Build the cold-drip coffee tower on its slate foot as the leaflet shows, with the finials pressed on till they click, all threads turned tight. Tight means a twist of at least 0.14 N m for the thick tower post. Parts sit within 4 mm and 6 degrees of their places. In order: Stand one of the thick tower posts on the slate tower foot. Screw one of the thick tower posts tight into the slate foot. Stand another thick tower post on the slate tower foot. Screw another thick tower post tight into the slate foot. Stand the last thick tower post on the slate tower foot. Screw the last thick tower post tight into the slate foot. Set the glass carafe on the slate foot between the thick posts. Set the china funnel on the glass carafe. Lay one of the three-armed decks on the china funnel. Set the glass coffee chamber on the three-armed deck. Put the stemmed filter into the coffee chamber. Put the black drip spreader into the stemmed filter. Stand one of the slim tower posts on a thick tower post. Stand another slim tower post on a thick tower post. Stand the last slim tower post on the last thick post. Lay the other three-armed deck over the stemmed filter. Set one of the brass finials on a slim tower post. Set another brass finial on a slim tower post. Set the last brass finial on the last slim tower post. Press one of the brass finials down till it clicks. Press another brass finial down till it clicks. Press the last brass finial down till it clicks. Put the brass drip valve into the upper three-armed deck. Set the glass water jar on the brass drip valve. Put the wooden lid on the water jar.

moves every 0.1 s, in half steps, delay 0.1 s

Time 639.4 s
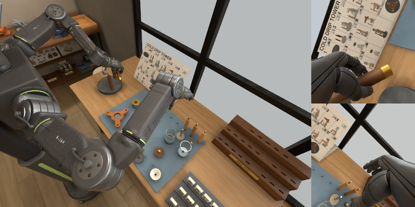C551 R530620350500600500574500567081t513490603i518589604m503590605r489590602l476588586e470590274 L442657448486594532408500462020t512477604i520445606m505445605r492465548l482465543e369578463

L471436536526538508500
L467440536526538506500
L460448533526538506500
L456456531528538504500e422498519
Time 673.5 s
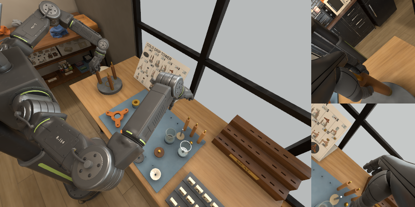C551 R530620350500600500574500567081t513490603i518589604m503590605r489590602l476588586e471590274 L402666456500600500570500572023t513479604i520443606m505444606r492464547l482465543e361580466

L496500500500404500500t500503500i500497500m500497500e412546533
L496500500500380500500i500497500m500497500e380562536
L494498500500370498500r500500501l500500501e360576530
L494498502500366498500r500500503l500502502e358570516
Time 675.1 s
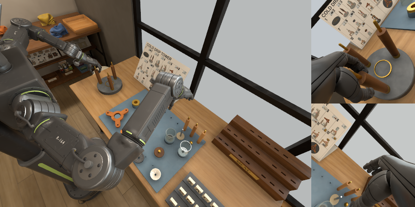C551 R530620350500600500574500567081t513490603i518589604m503590605r489590602l476588586e471591275 L401667455499600498419498442030t513482604i520439606m506439606r492466556l482467550e314602469

L506496494502388498500e642434526
L502496498504408500500e658384508
L496496504506430502500e636376492
L494494506506454502500
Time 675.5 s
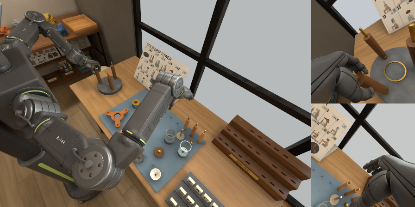C551 R530620350500600500574500567081t513490603i518589604m503590605r489590602l476588586e471591275 L402667455501600498466498406030t513482604i520439606m506439606r492466556l482467550e338588472

Le548458489
hold
hold
hold
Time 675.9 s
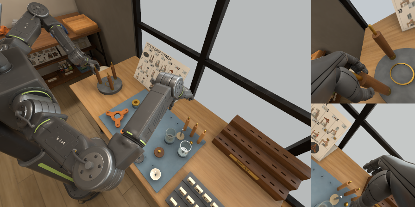C551 R530620350500600500574500567081t513490603i518589604m503590605r489590602l476588586e471591274 L402666455501600500475500403030t513482604i520439606m506440606r492466556l482467550e343583471

L498500500500502502500t499497501i500505500m500505500
Li500507500m500506500
L498498500500506500500t500496500
L496498500500512500500t500499499i499502499m499502499
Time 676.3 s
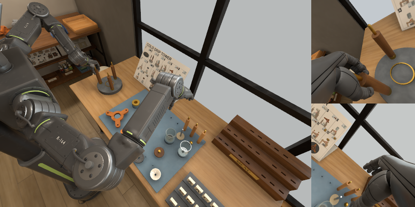C551 R530620350500600500574500567081t513490603i518589604m503590605r489590602l476588586e471591274 L402666456500600500473500404022t513478605i521444606m506443606r492466556l482467550e343583471

L496498498500530500500t501494498i499504498m499504498r500500499
L496500498500550500500t501488497i499507498m499506497r500500497l500500498
L496500498498580498500t502482495i499510497m500510496l501500498e400534501
L496500498498604498500t501482494i498511497e358562498
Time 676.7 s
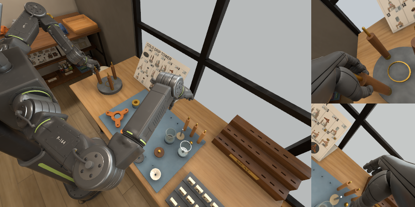C551 R530620350500600500574500567081t513490603i518589604m503590605r489590602l476588586e471591274 L402666455499600499449499414019t513476604i520445605m505444605r492466553l482467548e335584471

L496498498500620498500t501482494i498512496m500511496r500500498l501499498e348582486
L494500500500626498500r500500498l500500498e366570478
L494500500500624498500r500500498l500500498e408552475
Re500494502 L496500500500618496500r500500498l500500498
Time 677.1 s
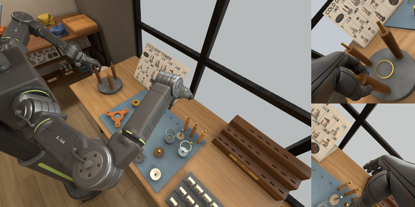C551 R530619350500600500574500567081t513490603i518589604m503590605r489590602l476588586e471591274 L401667455498600500404498471018t512475604i520445605m505444605r492466551l482467546e312596469

L498500502498612496500e482510494
L498498504498608496500t503483495i498511497r500500498l500500498e508512504
L498498504498610498500
L498498502498616498500
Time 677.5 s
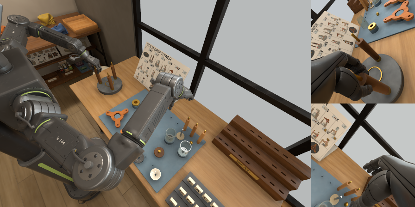C551 R530619350500600500574500567081t513490603i518589604m503590605r489590602l476588586e471591274 L401666456498600501407498536018t513475604i520444605m505444605r492466549l482467544e311598468

L500500500496624498500t501484495m500510496r499499499l500499499
L500500500496628498500t500486495
L500500498496630498500i499511497m500509497e600504519
L500498498498630498500t499487496r500499499l500499499e612498516
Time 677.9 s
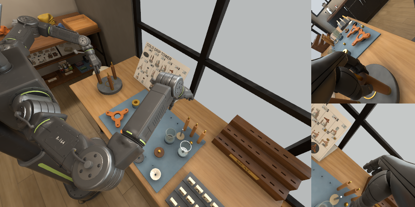C551 R530620350500600500574500567081t513490603i518589604m503590605r489590602l476588586e471591274 L402667456500600501457500590018t514476604i520444605m505444605r491465548l482466543e324600472

Re500490502 L500498498498624500500t499486496e618478508
L500500498498614502500r500499499e614466500
L500498498500592502500e600460495
Re502506502 L500498500500556502500
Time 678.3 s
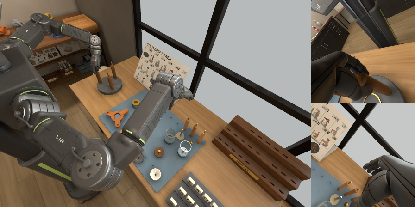C551 R530620350500600500574500567081t513490603i518589604m503590605r489590602l476588586e470590274 L402666456501600499529500596019t513476604i520445605m505445605r491464547l482465542e342595473

Lt499486496i499508498m500507498
Lt499487496
Lm500506497
Lt499490497i498507498m500506498
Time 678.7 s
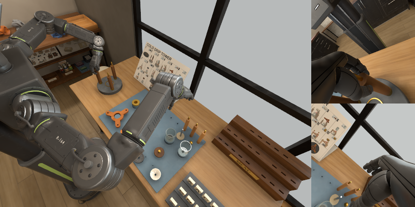C551 R530620350500600500574500567081t513490603i518589604m503590605r489590602l476588586e471591274 L402666456500600499534501594019t513476604i521445606m505445605r491464547l482465542e346593472

Lt499494499i499504499m500503499
L498498498500496500500t500499500i500501500m500501500
L498500498500488500500t500501500i500499500m500499500e498496500
L498500498500472500500t500501500i500499500m500499500
L498500500500448500500t500502500i500498500m500498500
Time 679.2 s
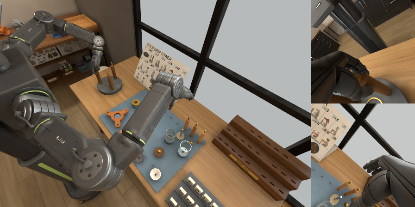C551 R530620350500600500574500567081t513490603i518589604m503590605r489590602l476588586e471591274 L402667456500600500528501596022t513478604i521444606m505443606r491464547l482465542e344593472

L496500500500416500500t500502500i500497500m500497500
L496498500500388500500t500503500i500497500m500496500
L494498500500374500500t500502500i500497500r500500501l500500501e386516494
L494498500500368500500r500500503l500501503
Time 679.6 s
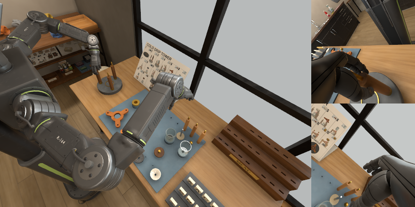C551 R530620350500600500574500567081t513490603i518589604m503590605r489590602l476588586e471591274 L402667456499600500470499595028t513481604i521440606m505440606r491464547l482465543e330594472

L496498498500368498500r500501503l501503503e394518481
L498498498500370498500i499500499r500502505l500501503e402518477
L498498496500376498500r500501504
L498498496500382498500r500500503l500500502e440520483
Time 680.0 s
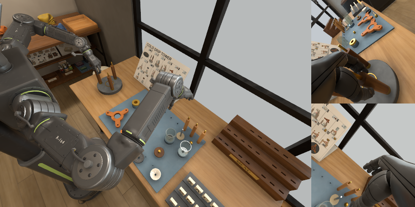C551 R530620350500600500574500567081t513490603i518589604m503590605r489590602l476588586e471591275 L401667456498600501411498546029t513481604i520440605m505439606r492466552l482466546e313597469

L498496494500386498500m500501499r500500502
L500496496500386496500r500500502
L502496498502380496500l500500501
L502496500502374496500r500500501l500500501
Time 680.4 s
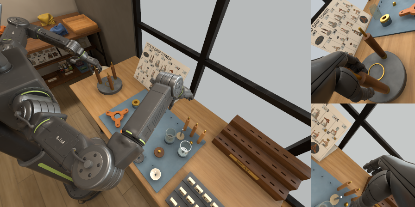C551 R530620350500600500574500567081t513490603i518589604m503590605r489590602l476588586e471591275 L401667455498600499405497470029t513481604i520440605m505440605r492466555l482467548e309600468

L502496500504370498500l500500501e578510525
Re500498500 L504496498504368498500l501500501e616492530
L504498494502380498500l501500501e656430524
L502498496504396500500e674382506
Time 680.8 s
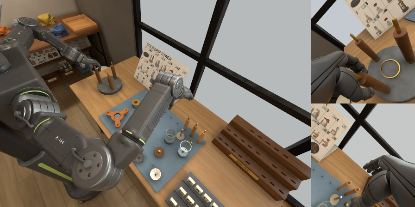C551 R530620350500600500574500567081t513490603i518589604m503590605r489590602l476588586e471591274 L402667455500600497444498417029t513481604i520440605m505440605r492466555l482467549e326599472

L498496504506408502500l500500501e672360482
L494494508506412504500m501501500e654378464
L494494506504408504500m501502500e635406454
L496494504502424504500e603436457
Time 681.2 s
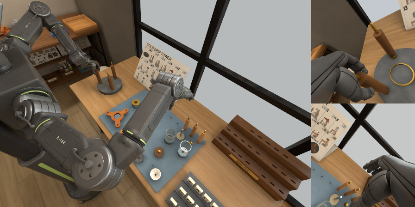C551 R530620350500600500574500567081t513490603i518589604m503590605r489590602l476588586e471591274 L402667455501600499503499400029t513481604i520440605m506440605r492466555l482467550e352578468

L498496502502452504500
hold
Lm499500500
hold
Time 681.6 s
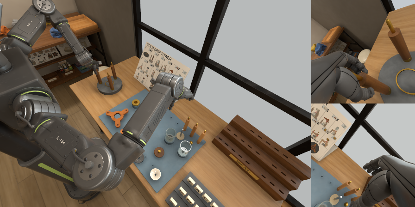C551 R530620350500600500574500567081t513490603i518589604m503590605r489590602l476588586e471591274 L402666455500600499517500401029t513481604i520440605m505440605r492466555l482467550e359574465

hold
Lt500495500i500504500m500505500e506494496
L498500500500502500500e510490492
L498500500500506500500m500505500e510482490
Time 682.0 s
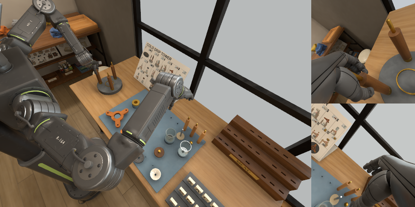C551 R530620350500600500574500567081t513490603i518589604m503590605r489590602l476588586e471591274 L402666455500600500517500401023t513478604i520442605m505443605r492466555l482467550e360573464

L496500498500514500500t500497500i500504500m500499500e506482490
L496500498500528500500t500497499i500501500m500502499
L496500500500548498500t500490497i499504499m500506498r500500499l500500499
L496500500500578498500t501487496i499506498m500509497r500500497l501500498e424520529
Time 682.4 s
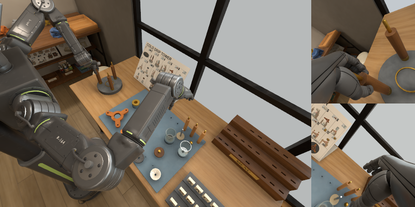C551 R530620350500600500574500567081t513490603i518589604m503590605r489590602l476588586e471591274 L402667455500600500502500400021t513476604i520443605m505443605r492466555l482467550e359570463

L496500500500602498500e375546544
L496498500500618498500t501486496i499507498m500509497l501500498e339568542
L496498500500624498500t501484495i499508498r500500498l500500498e324574526
L496498500500626498500t501482494m500510496r500500498
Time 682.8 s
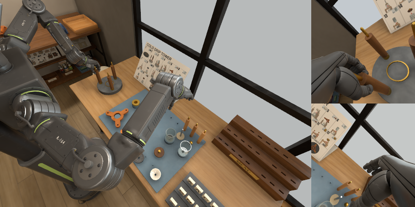C551 R530620351500600500574500567081t513490603i518589604m503590605r489590602l476588586e471591274 L402667455499600499433499426019t514475604i519444605m505444605r492466552l482467547e335579470

L496500500500626498500i499508498r500500498l500500498
L496500500500620498500r500500498
L496500500498610498500i499509498r500500498l500499498
L498500500498602496500
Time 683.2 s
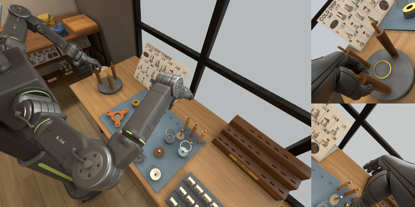C551 R530620350500600500574500567081t513490603i518589604m503590605r489590602l476588586e471591274 L401667456498600500402498480019t513475604i520443605m505444605r492466550l482467545e315587468

L498498502498594496500e490514498
L500498502500588496500t501483494m500511496r500499498l500499499e498528504
L500500502498594498500e508548510
L500500500498608498500e528556516
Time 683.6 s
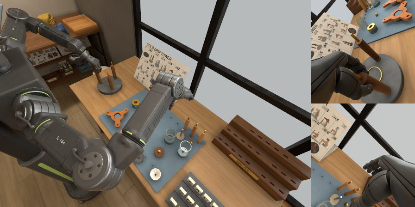C551 R530620350500600500574500567081t513490603i518589604m503590605r489590602l476588586e471591274 L401667456499600501407498535019t514475604i520444605m505444605r492465548l482465544e313592469

L500498500496620498500
L500498498496626498500
L500498498496626500500i499509497r499499499l500500499
L500500498496628500500e610500514
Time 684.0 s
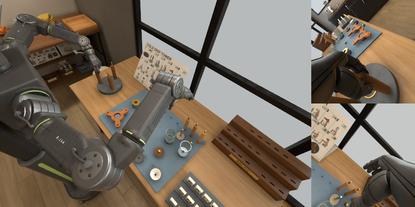C551 R530620350500600500574500567081t513490603i518589604m503590605r489590602l476588586e471591274 L402667456500600501454499589018t514475604i520444605m505444605r492465547l482465543e324598472

L500498496498620500500
L500498496498608500500e606484503
L500498496498578502500e578478497
L498498498500544502500
